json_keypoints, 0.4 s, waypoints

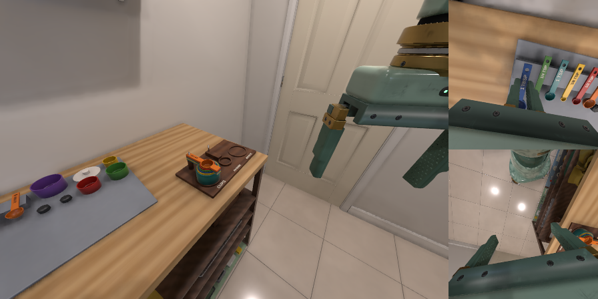R 383 -149 278, 0 0 -100, 0 100 0, 110. L 216 780 76, 1 0 -100, 83 -55 1, 14. Base. Camera 206 14 412, 82 13 -55, 15 -99 0
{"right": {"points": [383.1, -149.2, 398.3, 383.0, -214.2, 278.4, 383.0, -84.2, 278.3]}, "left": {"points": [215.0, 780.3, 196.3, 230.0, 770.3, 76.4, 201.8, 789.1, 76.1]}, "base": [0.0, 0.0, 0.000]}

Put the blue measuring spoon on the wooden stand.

{"right": {"points": [383.2, -149.4, 398.3, 383.1, -214.4, 278.3, 383.1, -84.4, 278.3]}, "left": {"points": [215.4, 779.9, 196.4, 224.7, 773.9, 76.5, 208.0, 785.0, 76.3]}, "base": [29.1, -16.7, 0.002]}
